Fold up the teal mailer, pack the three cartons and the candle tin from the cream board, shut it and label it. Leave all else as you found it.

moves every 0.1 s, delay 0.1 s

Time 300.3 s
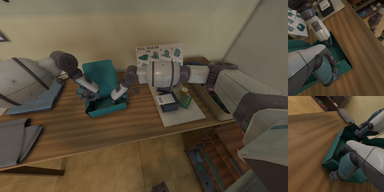C549 R459642356504598520405510469033t521523653i521598656m508554593e592574345 L412619343456588485417453470000t525453635i527431640m508444579e357558251

Ri500511499 Lt496552514i495448509m500502510
Ri500510500 Lt497539503m500500509
Lt499523498i500488498
Ri500509501 Li500494498
Ri500508501
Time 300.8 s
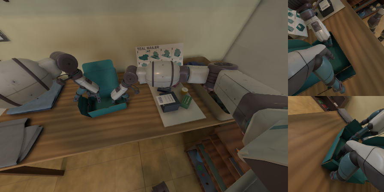C549 R459642356504598520405510469033t521523653i521597654m508554593e592574344 L412620343456589485417454470079t521509653i521375654m508446592e357558251

Li500497499
Ri500507501
Ri500506501 L496498501502500498500t500497501i500504501
L490487498506501495500t500493501i500509501
Ri500505502 L484478494509501492500t500490501i500512501
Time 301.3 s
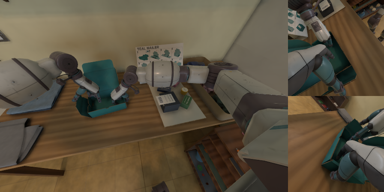C549 R459642356504598520405510469032t521523653i521597654m508554593e591574344 L412619342457589486416454470084t521514652i521373654m508445593e356558250

Ri500504502 L481474493511501490500t500490501i500508499
L481476493511501489500t500490500
Rt500504500i500498500 L481478494510501489500t500490500i500505499e484497461
Rt500509499i501493499m501500497 L481482494509501489500t500489500i500507500e487498464
Rt500508499i501492499m501499496 L480486494508501488500t500489500i500510500e489501465
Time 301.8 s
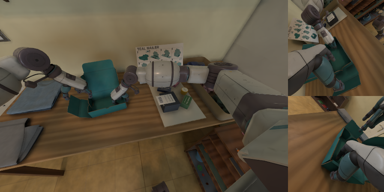C549 R459642356504598520405510469031t521523654i521595655m508554593e591575345 L405607339471596503410474465060t521498653i521389655m508445593e348557232

Rt500506499i501494499 L479493493507502487500t500489500i500511500e491505466
Rt500505499m500500496 L477498493506502486500t500489500i500511500
Rm500500496 L477501493506502486500t500490500i500505500
Rt500509499i501491500m500500496 L476504493505503486500t500498500i500505500
Rt501513498i502487499m500500496 L476506493505503486500t500498500
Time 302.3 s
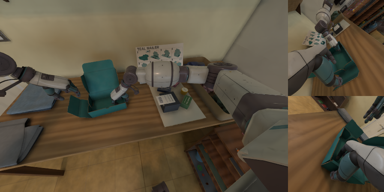C549 R459642356504598520405510469031t521523653i521595654m509554586e591575345 L395602335495598518406502467035t521480653i522404655m508445593e343560212

Rt501514498i502486499m500500496 L476506493504503486500t500497500
Ri502487499m500500496 L476506493504502486500t500495499i500506499
Rt501513498m500501497 L476506493505502486500t501500500i500501500
L476510493505502485500t501500500i500501500e501511485
Rt501512498i502488499m500502498 L476514493504503485500t500500501i500498500e502512488
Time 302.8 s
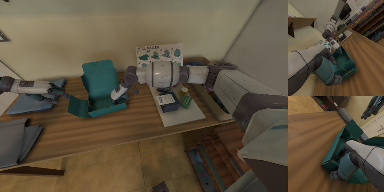C549 R458642356504598520405510469030t521524653i521595654m509554581e591575345 L385603331517595525407524472030t521477653i522409654m509446593e343565204

L476520494504503486500i500499500e503515493
L477528494504503486500e505520496
L479533495504503487500e506522499
L483538496503502489500e507523503
L491540499502501492500e507522505
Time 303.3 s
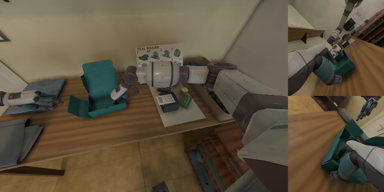C549 R458643356504598520405510469031t521524653i521595654m509556579e591575345 L375613327541585531415549479031t522477654i522407655m509445593e345573200

L501541503501501496500e507518507
L513535507t500500499
L523521511
L531507513
L534494514
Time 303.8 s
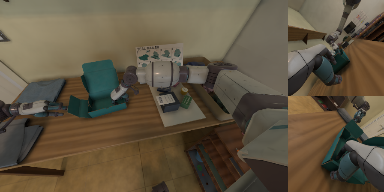C549 R459643356504598520405510469031t521524653i521595654m509556579e591575345 L379629328548581533419555482030t522477653i522407655m509445593e348583203

L534488514e500499505
L535488515e500498507
L536492515e501500509
L538497515500500499500e503504510
L537504515e505508511
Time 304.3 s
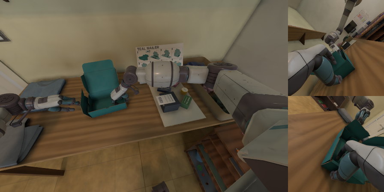C549 R458643356504598520405510469031t521524653i521595654m509556579e591575345 L397624335548582532418555482030t522477653i522407654m509445593e349583207

L535512515e507511512
L528515512e506511510
L515512508i499498500
hold
hold
